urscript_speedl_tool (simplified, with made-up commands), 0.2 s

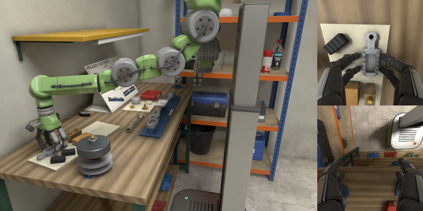R 275 422 1604, 0 100 0, -25 0 -97, 126, tips 18 -74 147, 18 74 147, -18 74 147, -18 -74 147. L -428 480 820, 0 100 0, -90 0 44, 47, tips 18 32 146, 18 -31 146, -18 -32 146, -18 32 146. Base. Camera 505, 0 35 94, 100 1 0

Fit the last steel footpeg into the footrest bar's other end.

right: speedl(in_tool([0.000, 0.000, 0.000, 0.00, 0.00, 0.00]), a=5)
right: rq_move(0)
right: set_thumb([0.000, 0.000, 0.000])
right: set_index([0.000, 0.000, 0.000])
right: set_middle([0.000, 0.000, 0.000])
right: set_ring([0.000, 0.000, 0.000])
left: speedl(in_tool([0.000, 0.000, 0.004, 0.00, 0.00, 0.00]), a=5)
left: rq_move(177)
left: set_thumb([0.000, 0.000, 0.000])
left: set_index([0.000, 0.000, 0.000])
left: set_middle([0.000, 0.000, 0.000])
left: set_ring([0.000, 0.000, 0.000])
set_base([0.000, 0.000, 0.00])
